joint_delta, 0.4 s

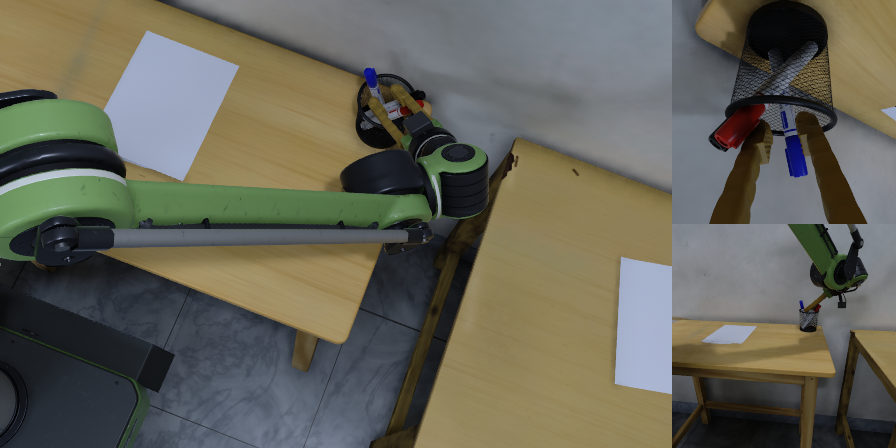R joints -37 51 131 51 92 -109, 578 660 110, -51 60 -62, -62 -75 -22, 22. Torso joints 170. Camera 620 82 1220, -4 31 -95, 93 35 7

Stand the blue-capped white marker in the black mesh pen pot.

R517463457500514489538
